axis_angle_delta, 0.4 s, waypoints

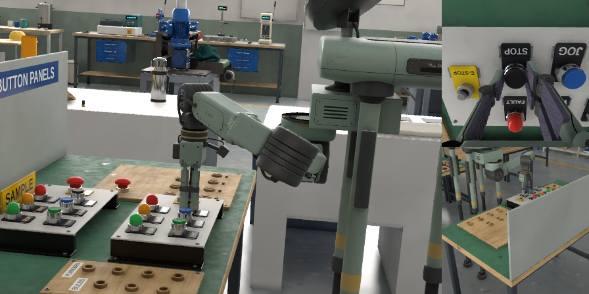R 491 71 71, 0 -1 -100, 0 100 -1, 31. Base. Camera 253 1642 532, 11 -97 -20, -99 -12 6

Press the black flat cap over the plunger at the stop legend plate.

rotation: 0.83 0.56 0.05 0.4; gripper: 5.6
base: 0.0 0.0 0.0
